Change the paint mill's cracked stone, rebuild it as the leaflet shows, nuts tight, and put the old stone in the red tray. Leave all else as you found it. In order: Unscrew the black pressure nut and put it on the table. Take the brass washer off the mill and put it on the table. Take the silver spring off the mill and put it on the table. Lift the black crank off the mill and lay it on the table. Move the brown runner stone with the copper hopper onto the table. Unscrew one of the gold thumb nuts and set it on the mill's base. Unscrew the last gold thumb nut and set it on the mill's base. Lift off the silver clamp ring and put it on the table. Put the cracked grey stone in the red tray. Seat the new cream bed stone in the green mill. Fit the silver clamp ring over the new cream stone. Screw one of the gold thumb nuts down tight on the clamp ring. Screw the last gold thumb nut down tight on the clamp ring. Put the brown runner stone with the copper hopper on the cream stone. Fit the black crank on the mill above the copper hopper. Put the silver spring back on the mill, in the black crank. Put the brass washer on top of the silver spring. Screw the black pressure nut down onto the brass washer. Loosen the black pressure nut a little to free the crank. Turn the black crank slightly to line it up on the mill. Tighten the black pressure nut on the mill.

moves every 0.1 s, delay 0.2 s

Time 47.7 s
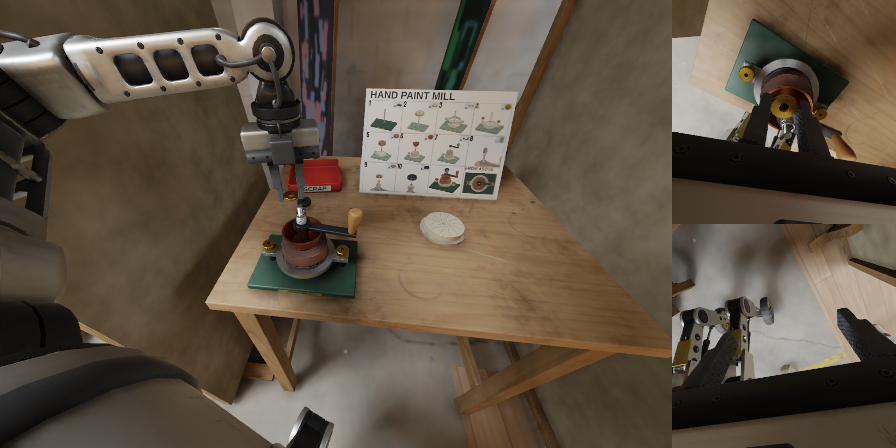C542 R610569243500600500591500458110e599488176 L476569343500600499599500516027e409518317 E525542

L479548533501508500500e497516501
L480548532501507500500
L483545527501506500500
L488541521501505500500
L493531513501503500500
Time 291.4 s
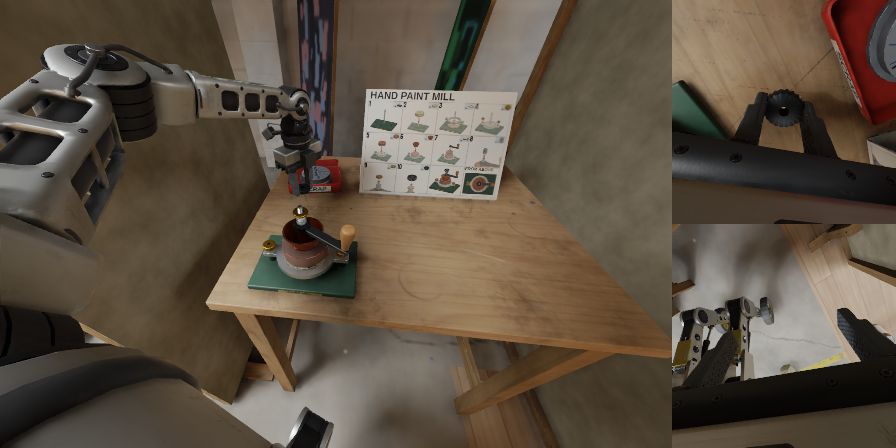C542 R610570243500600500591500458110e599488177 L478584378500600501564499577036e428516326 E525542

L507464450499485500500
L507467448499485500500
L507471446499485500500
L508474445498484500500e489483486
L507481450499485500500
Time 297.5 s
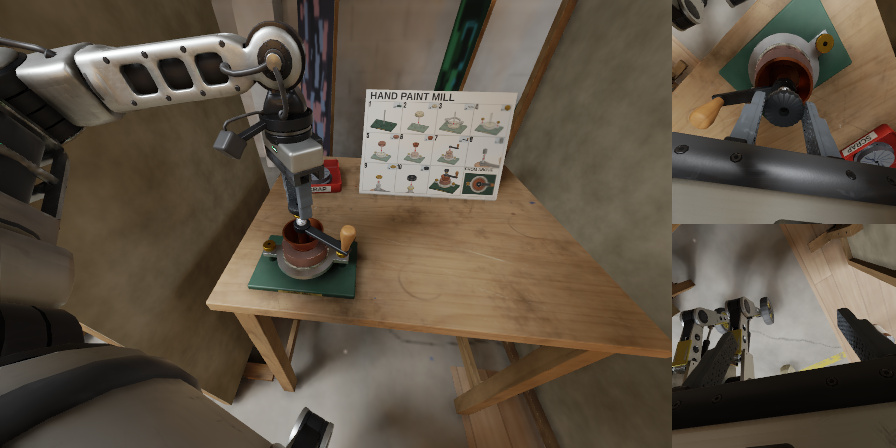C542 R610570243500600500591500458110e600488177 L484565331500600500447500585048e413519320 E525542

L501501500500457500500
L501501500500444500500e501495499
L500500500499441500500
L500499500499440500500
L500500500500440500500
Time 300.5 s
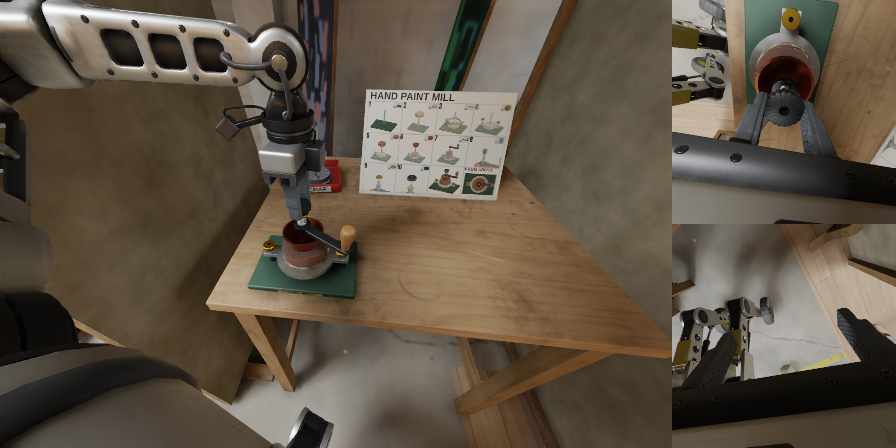C542 R610570243500600500591500458110e600488177 L484565331500600500522500598036e414506316 E525542

L500500500500544500500
L500500501500556500500
L501500501500559500500
L501500501500560500500e499503501
L501500501500560500500
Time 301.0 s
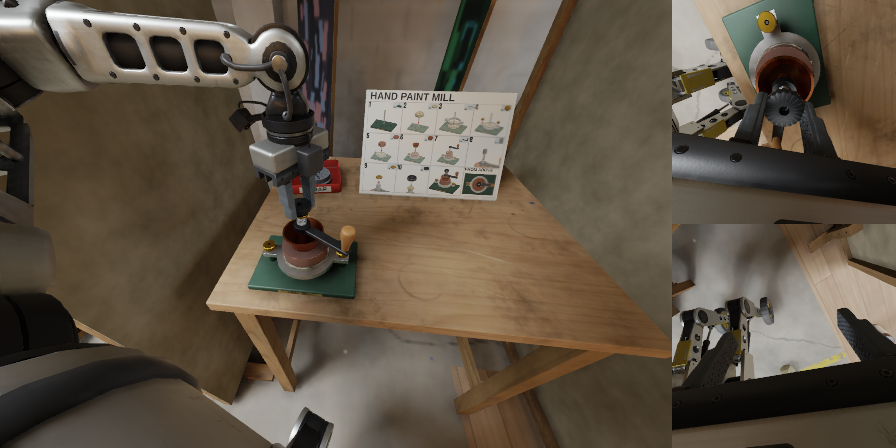C542 R610570243500600500591500458110e600488177 L484565331500600500577500564036e414508317 E525542

L501500501500560500500
L501500501500560500500
L501500501500559500500e500505502
L502500501500559500500
L502500501500560500500
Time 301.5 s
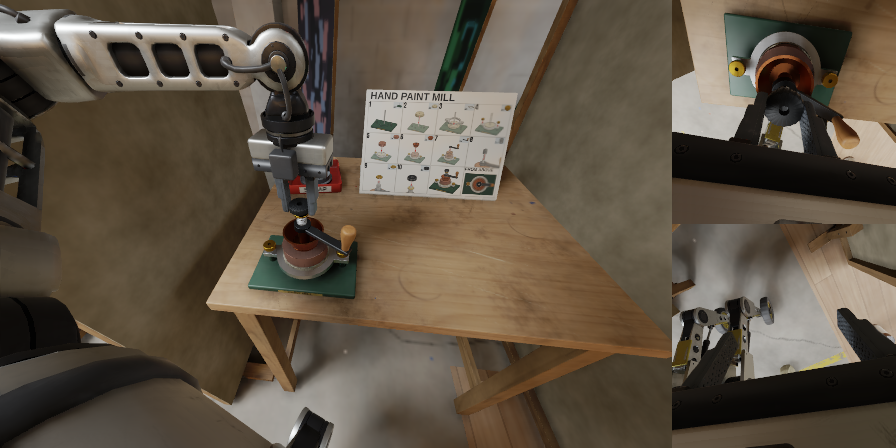C542 R610570243500600500591500458110e600488177 L484565330500600500591500458036e413511317 E525542

L502500501500560500500e499503501
L502500501500560499500
L502500500500560500500
L502500500500560500500
L503500500500560500500e501504502
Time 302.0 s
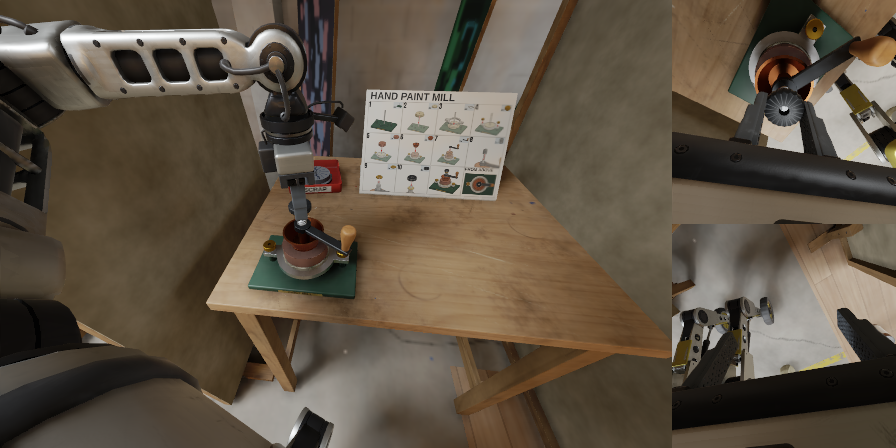C542 R610570243500600500591500458110e600488177 L484565331500600500501500400036e413514318 E525542

L502500500500560500500
L502500500499560500500
L502500499499560500500e501501501
L502500499500560500500
L502500499500560500500
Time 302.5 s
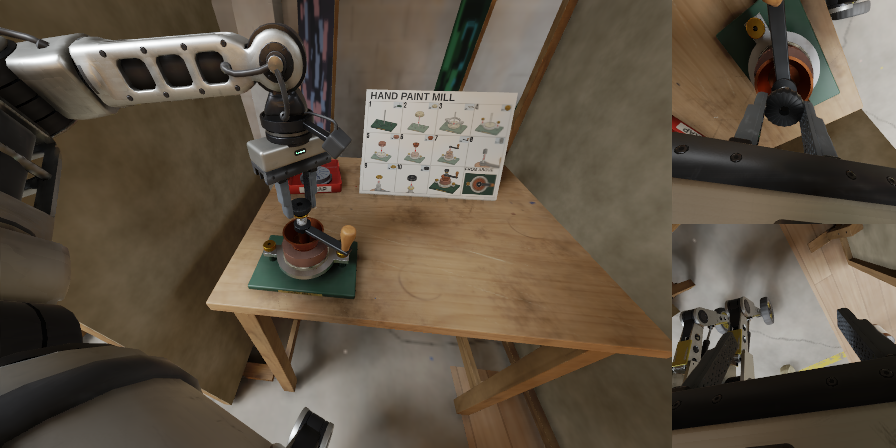C542 R610570243500600500591500458110e600488177 L484565331500600500410500456036e413516319 E525542

L502500499500559500500
L501500499500559500500e503504502
L501500499500559500500
L501500499500545500500
L501500499500526501500
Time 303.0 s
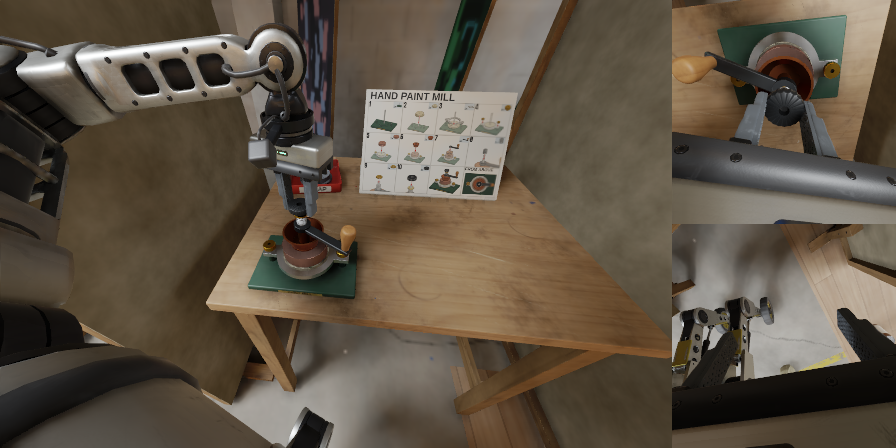C542 R610570243500600500591500458110e600488176 L484565331500600500421500561036e413519320 E525542

L501500499500512500500
hold
hold
L501500500500500500512
hold
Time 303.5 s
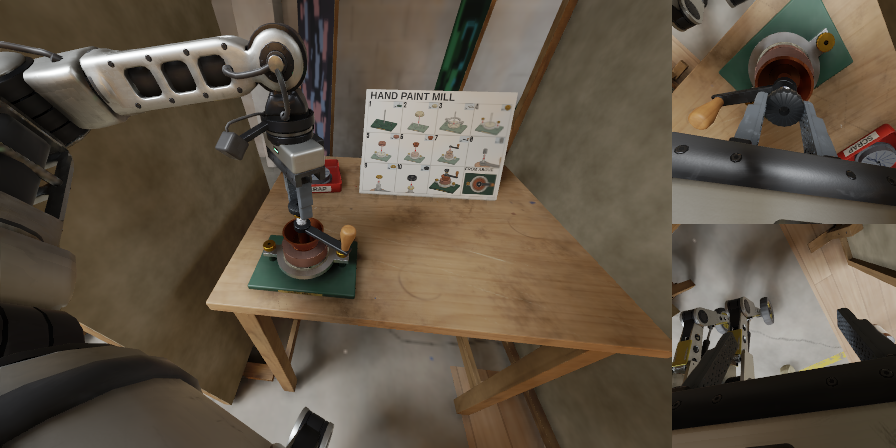C542 R610570243500600500591500458110e600488176 L484565331500600500447500585036e413520320 E525542

L500500500500498500500
L500500500500479500500e500495499
L500500500500456500500
L500500500500444500500
L499500500500441500500e500495498
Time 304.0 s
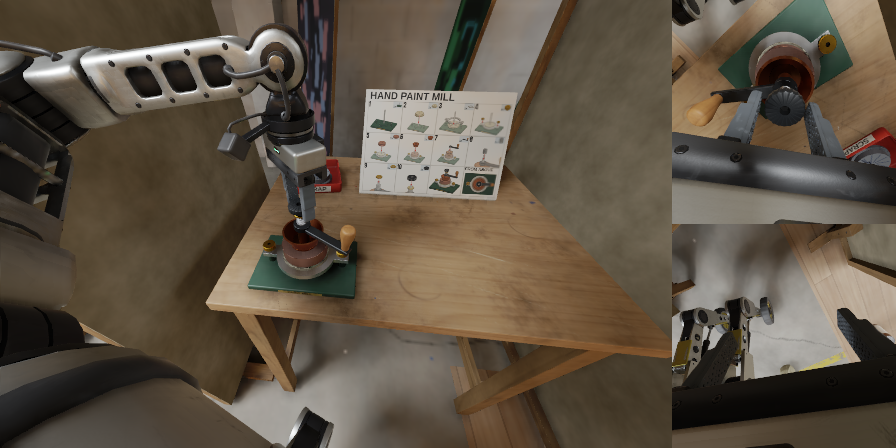C542 R610570243500600500591500458110e600488177 L484565331500600500430500571048e413519320 E525542

L500500500500440500500
L500500499500440500500
L500500500500440500500e500496499
L500500500500440500500
L500500500500440500500e500494498
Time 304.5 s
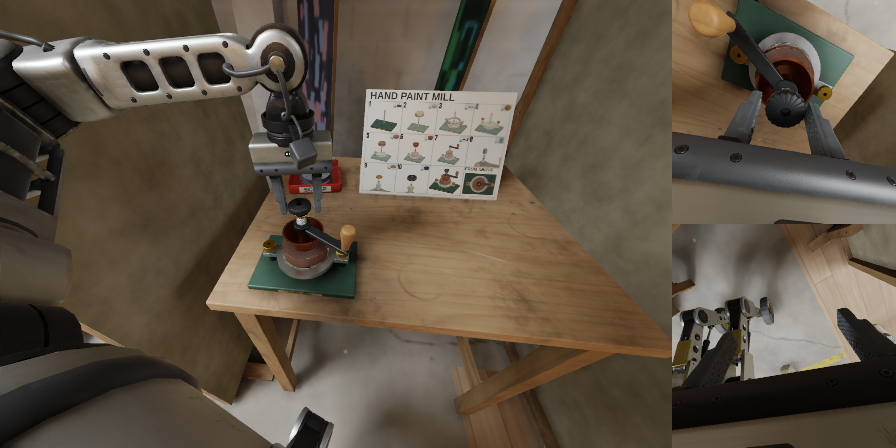C542 R610570243500600500591500458110e599488177 L484565331500600500405500469048e413516319 E525542

L500500500500441500500
L500500500500441499500
L500500500500440499500e499495498
L500500500500440500500
L500500500500441500500
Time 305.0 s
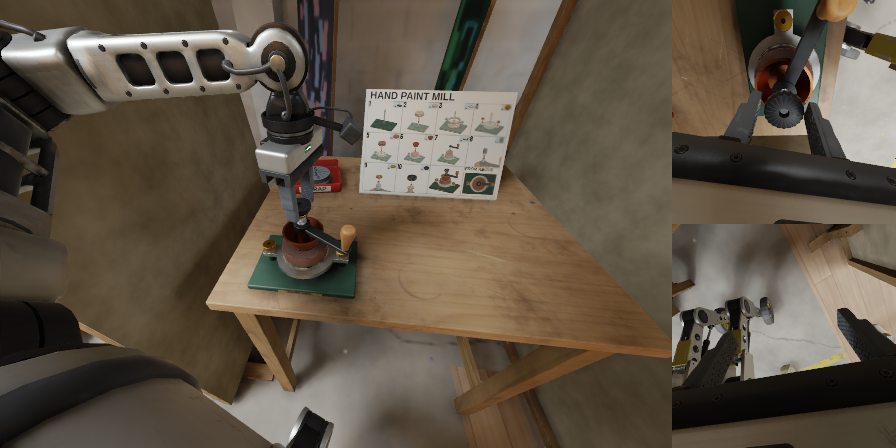C542 R610569243500600500591500458110e599488177 L484565331501600500487500401048e413514318 E525542

L500500500500441500500e501494498
L500500500500440500500
L500499500500440500500
L500500500500440500500e501493498
L500500500500440500500
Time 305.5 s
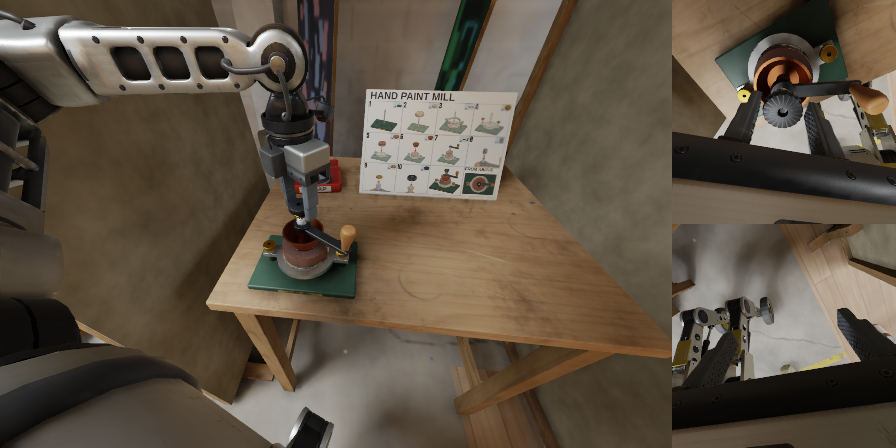C542 R610570243500600500591500458110e600488177 L484565331500600500584500445048e413511317 E525542

L500500500500441500500
L500500500500441500500e501493498
L500500500500440500500
L500500500500440500500
L500500500500442500500e502493497
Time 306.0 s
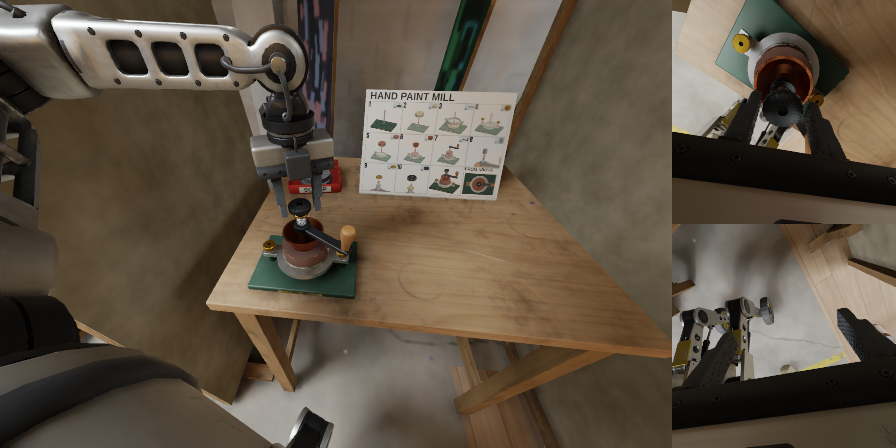C542 R610570243500600500591500458110e600488177 L484565331500600500585500552048e414508316 E525542

L500500500500456500500
L500500500500474500476
L500500500499489500500
L500500500500497500500
hold
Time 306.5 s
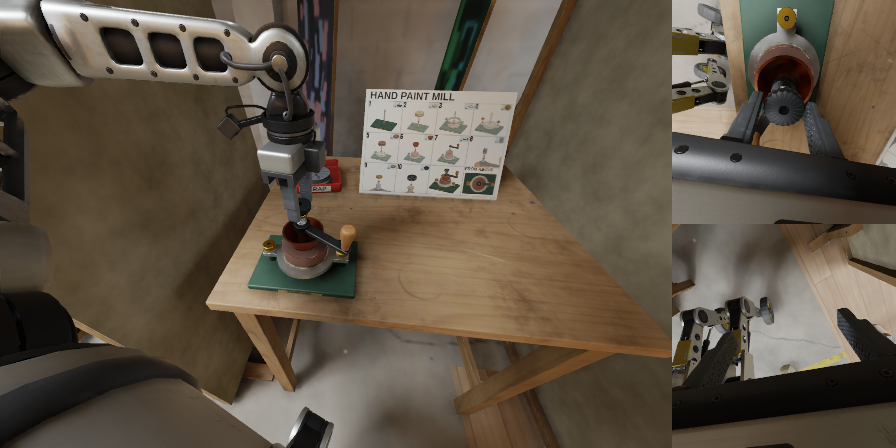C542 R610569243500600500591500458110e599488177 L484565331500600500524500597036e414505315 E525542

L500500500500502500500
L500500500500520500500
L500500500500544500500
L500500501500557500500e500504502
L500500501500559500500
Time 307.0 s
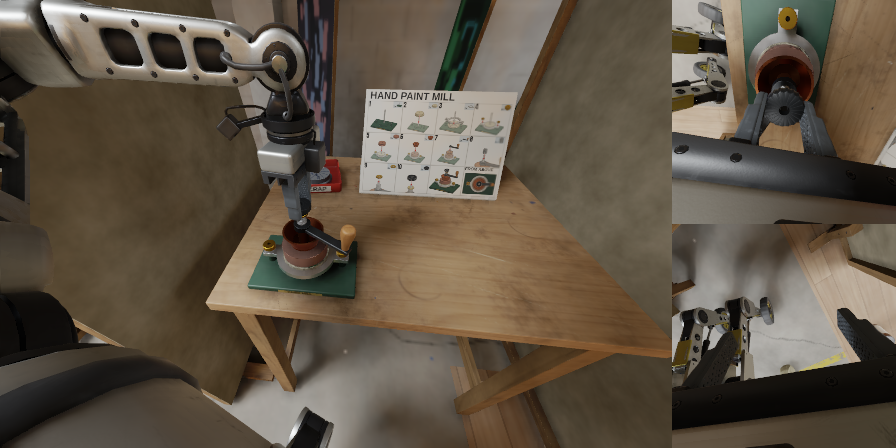C542 R610569243500600500591500458110e599488177 L484565330500600500543500590036e414507316 E525542

L500500501500559500500
L501500501500560500500
L501500501500560500500e500504502
L501500502500560500500
L501500502500560500500
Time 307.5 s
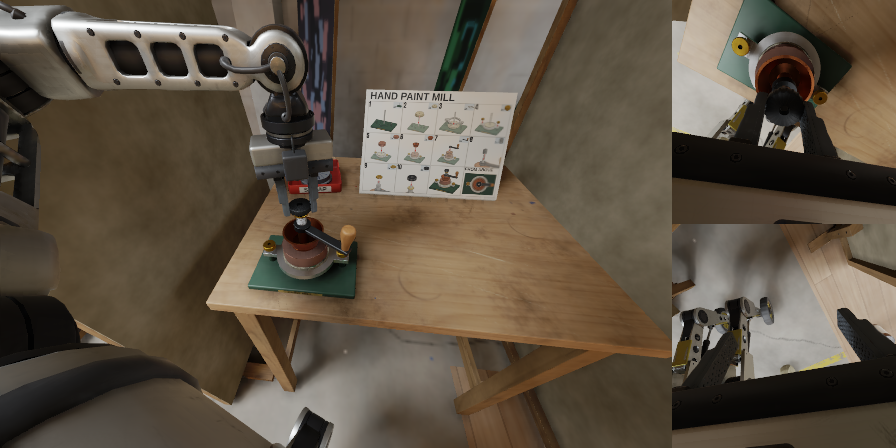C542 R610570243500600500591500458110e600488177 L484565330500600500600500501036e413510317 E525542

L502500502500559500500
L502500501500559500500e501504502
L502500501500560500500
L503500501500560500500
L503500501500560499500e501502501
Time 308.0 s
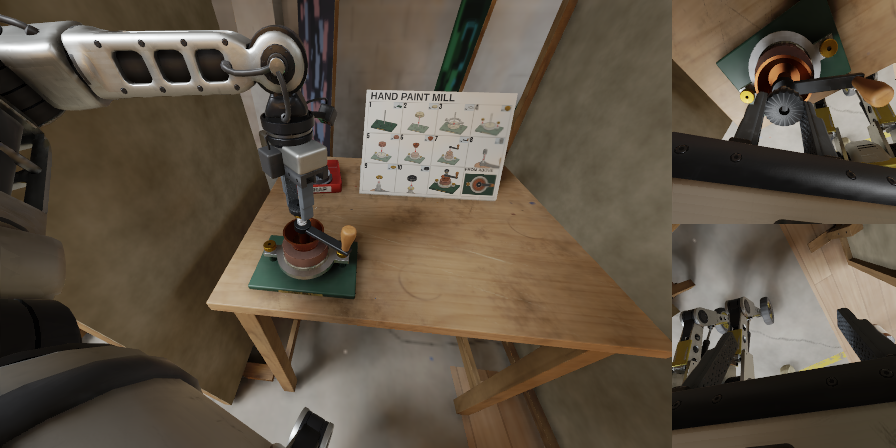C542 R610570243500600500591500458110e600488177 L484566331500600500545500411036e413513318 E525542

L503500500500560499500
L503500500500560500500
L503500500500560499500
L503500499500560499500e500504501
L503500499499560500500
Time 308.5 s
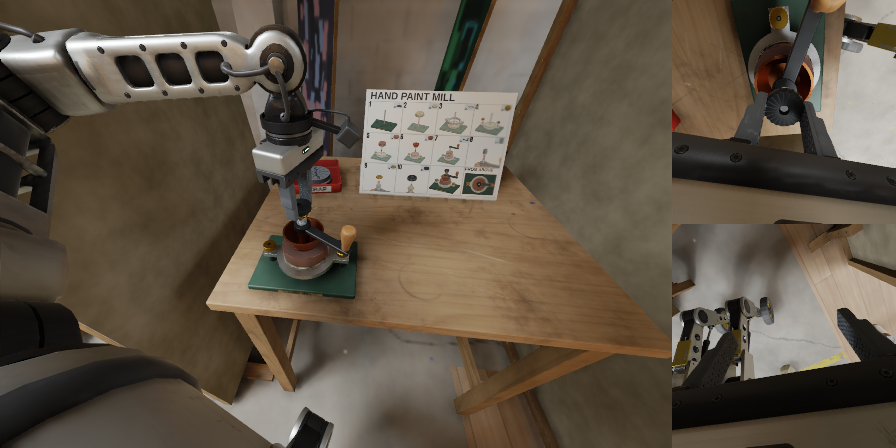C542 R610570243500600500591500458110e600488177 L484566331500600500439500421036e413516319 E525542

L502500499499560500500
L502500499499560500500e502503502
L502500499499560500500
L501500499500560500500
L501500499500558500500e501502501
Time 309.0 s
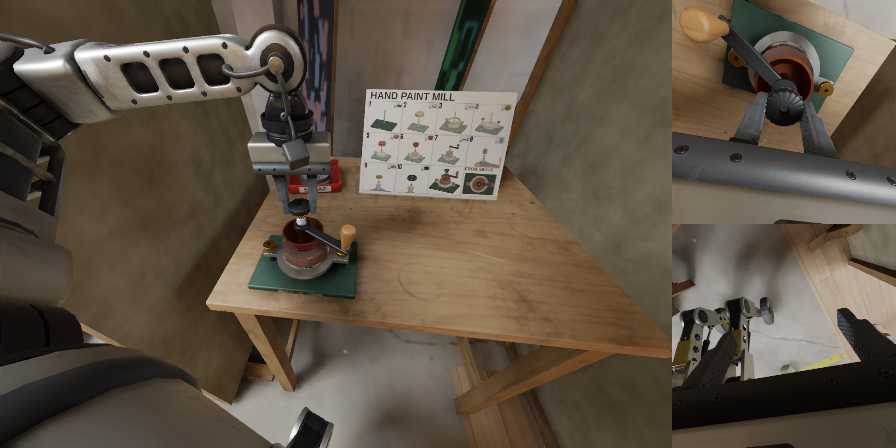C542 R610570243500600500591500458110e600488176 L484566331500600500402500521036e413518319 E525542

L501500499500544500500
L501500499500526500500
L500500499500512500500
hold
hold
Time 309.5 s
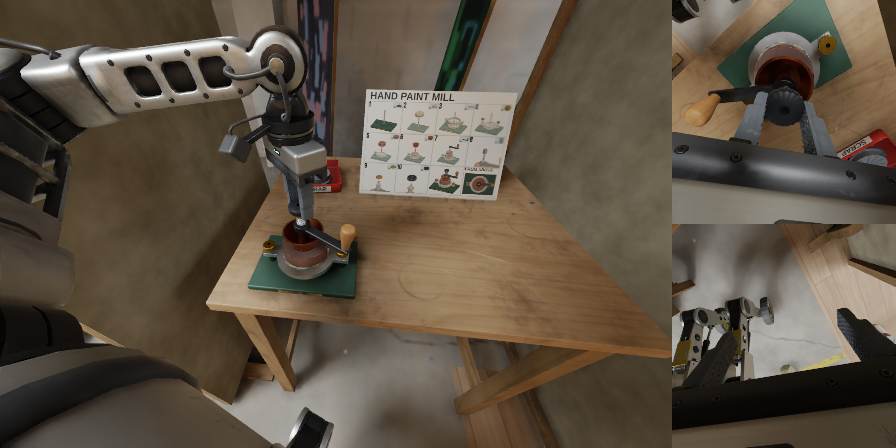C542 R610570243500600500591500458110e600488177 L484566331500600500446500584036e413519320 E525542

L500500499500500500512
hold
L500500500500499500500
L500500501500480500500
L500500500500456500500
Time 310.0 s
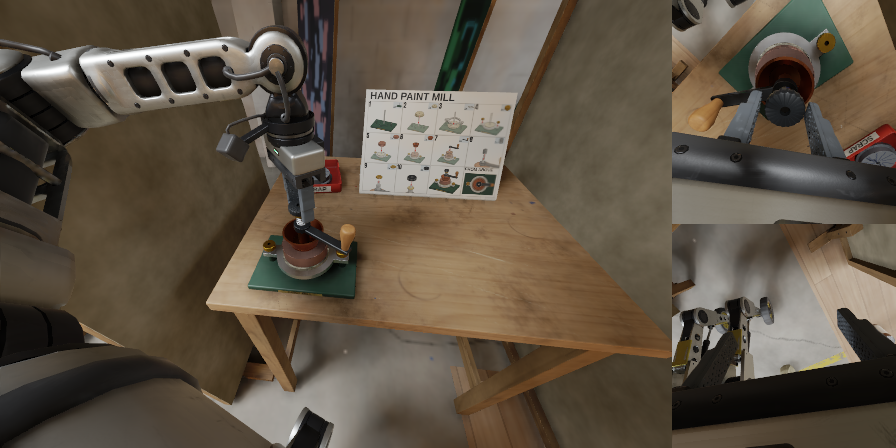C542 R610570243500600500591500458110e600488177 L484566331500600500447500585048e413519320 E525542

L500500500500443500500e501495499
L500500500500441500500
L500500500500440500500
L500500500500440500500e499494498
L500500500500440500500
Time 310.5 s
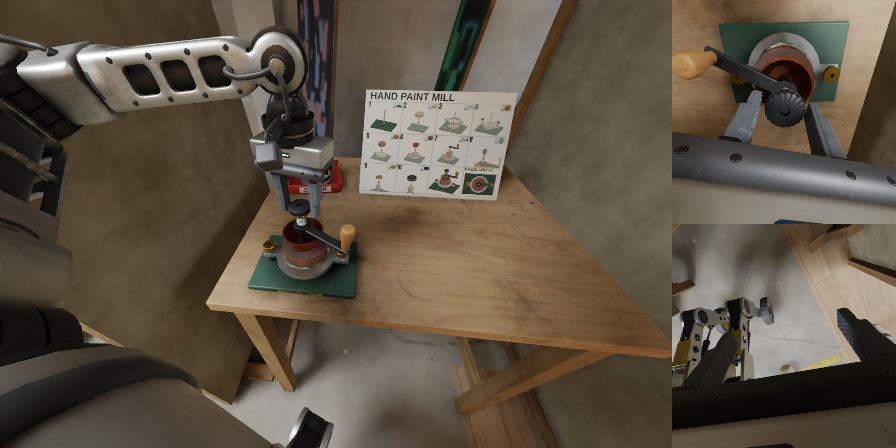C542 R610570243500600500591500458110e600488177 L484566331500600500401500513048e413518320 E525542

L501499500500441500500
L500500500500441499500
L500500500500440499500e499493497
L500500500500440500500
L500500500500440500500
